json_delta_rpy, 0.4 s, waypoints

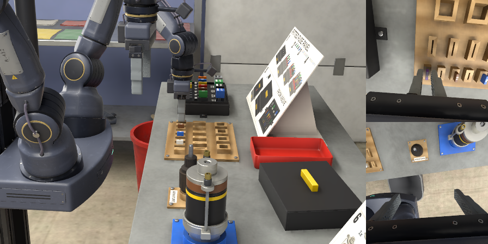R 325 -329 291, 0 0 -100, 0 -100 0, 110. L 377 147 37, 0 0 -100, 5 -100 0, 16. Base. Camera 477 -1353 596, -6 93 -36, 100 7 2

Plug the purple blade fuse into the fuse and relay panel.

{"right": {"position": {"x": 0.0, "y": -0.1, "z": 0.0}}, "left": {"position": {"x": -0.5, "y": 0.2, "z": 0.2}, "rotation": {"roll": 0.0, "pitch": -0.1, "yaw": -0.1}, "grip": 0.00}, "base": {"forward": 0.1, "left": 0.2, "turn_left": 0.0}}
